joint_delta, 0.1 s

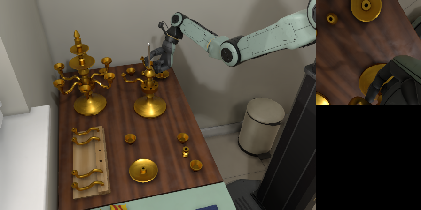R joints 81 40 52 36 -96 102, 363 -602 165, 95 10 -30, -32 15 -94, 0, tips 23 42 129, 26 66 131, 8 54 75, -13 52 68. Torso joints 729. Base. Camera 818 476 1009, -32 -66 -68, -90 43 0

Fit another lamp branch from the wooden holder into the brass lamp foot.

R505469538545520563501t501510496i500490494m500500500r500500500 B500500500
